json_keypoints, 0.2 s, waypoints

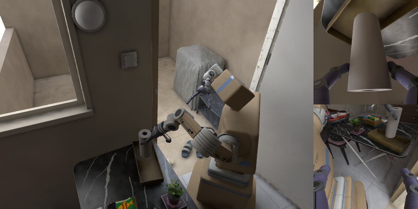R 288 -80 887, 6 88 -47, 99 -13 -10, 126, tips 0 -74 146, 0 74 147. L 493 295 855, 64 -6 -76, 9 100 0, 64, tips 0 46 146, 0 -35 146. Camera 122 1077 1742, 29 -74 -60, -93 -38 1
{"right": {"points": [280.7, -185.8, 943.5, 216.4, -70.9, 894.6, 360.5, -89.7, 879.3], "thumb": [0.0, -74.4, 146.1], "index": [0.0, 73.6, 146.7]}, "left": {"points": [416.1, 301.5, 947.2, 496.8, 336.7, 855.5, 489.4, 252.8, 855.4], "thumb": [0.0, 45.8, 145.6], "index": [0.0, -35.0, 146.0]}}

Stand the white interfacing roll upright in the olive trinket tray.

{"right": {"points": [280.4, -185.8, 943.7, 216.1, -70.9, 894.6, 360.2, -89.6, 879.6]}, "left": {"points": [413.0, 301.5, 936.2, 494.0, 329.1, 845.2, 488.0, 259.7, 845.4], "thumb": [0.0, 34.6, 144.8], "index": [0.0, -19.2, 143.1]}}
